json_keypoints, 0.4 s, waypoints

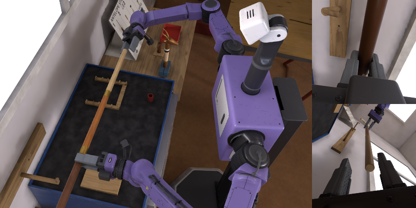R 505 -303 224, 21 98 -2, -69 17 71, 48. L 630 243 240, 98 -20 -2, 2 0 100, 22. Base. Camera 428 750 1237, -4 -60 -80, -100 -1 6
{"right": {"points": [479.5, -420.7, 226.4, 528.5, -309.2, 199.4, 481.5, -297.8, 247.7]}, "left": {"points": [512.0, 266.6, 242.2, 630.0, 243.2, 261.3, 629.2, 243.2, 218.8]}, "base": [0.0, 0.0, 0.000]}

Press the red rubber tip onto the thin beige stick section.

{"right": {"points": [456.0, -409.6, 206.8, 511.2, -298.3, 195.1, 445.1, -288.1, 180.6]}, "left": {"points": [512.4, 266.2, 297.8, 630.2, 242.7, 306.6, 629.9, 242.6, 286.2]}, "base": [-0.1, 0.0, 0.000]}
